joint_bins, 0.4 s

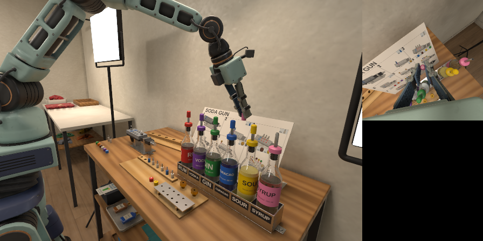R joints 38 36 -2 75 16 41 -27, 612 -412 308, 47 -18 -87, -36 -93 -1, 15. Torso joints 446. Base. Camera 63 -734 422, 63 74 -24, 77 -64 1

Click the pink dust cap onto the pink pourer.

153 144 125 95 133 147 120 0 128 128 128 128
